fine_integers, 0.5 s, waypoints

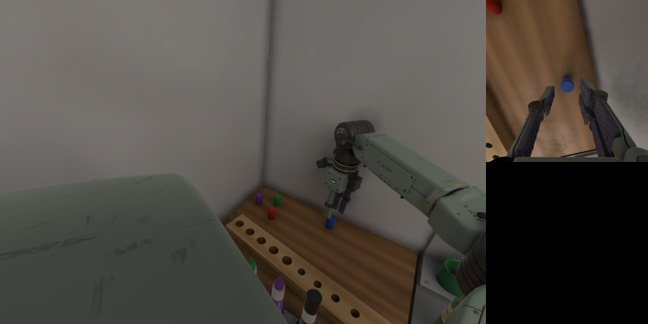R 684 418 877, 0 0 -100, 99 12 0, 39. Base. Camera 197 80 1364, 39 76 -52, 89 -46 0
68363,41836,87665,20813,23524,49,3919,0,0,0

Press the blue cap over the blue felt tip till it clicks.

68362,41819,84044,20805,23502,105,3920,-13,-4,0
